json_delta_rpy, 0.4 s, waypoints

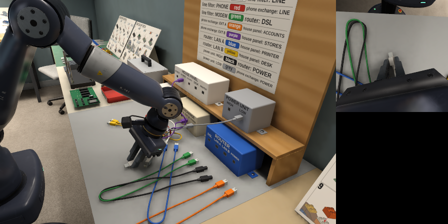R 445 -105 20, -42 20 -88, -18 94 30, 18. Base. Camera 299 -643 486, 39 79 -48, 90 -44 1

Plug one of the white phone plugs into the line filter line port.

{"arm": {"position": {"x": -0.4, "y": 2.9, "z": -0.6}, "rotation": {"roll": 0.4, "pitch": 0.0, "yaw": 0.0}, "grip": 0.06}, "base": {"forward": -0.1, "left": 0.0, "turn_left": 0.0}}
